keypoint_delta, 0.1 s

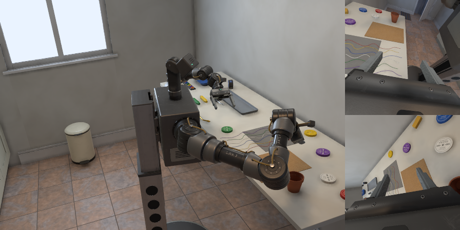R 525 790 1348, 51 62 60, 18 61 -78, 71. L 247 824 1789, 18 46 -87, -97 -4 -23, 101. Base. Camera 1019, -3 43 90, 100 7 0

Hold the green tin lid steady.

R505503555476516503476510510 L500506521501514504508512513
